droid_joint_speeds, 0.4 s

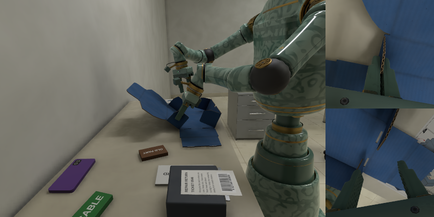R joints 63 29 -59 93 118 -132 65, 466 -144 117, -14 6 -99, 62 -77 -13, 55. L joints 60 29 -79 103 56 -95 101, 523 104 62, 53 -1 -85, -3 -100 0, 2. Torso joints 358. Base. Camera 549 874 349, 5 -95 -30, -100 -2 -7

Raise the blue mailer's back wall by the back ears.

[0.30, -0.31, -0.19, -0.72, 0.22, -0.11, 0.48, 0.53, -0.04, 0.02, -0.02, 0.06, -0.14, 0.02, 0.05, 1.00, -0.001, 0.000, 0.000, 0.000]
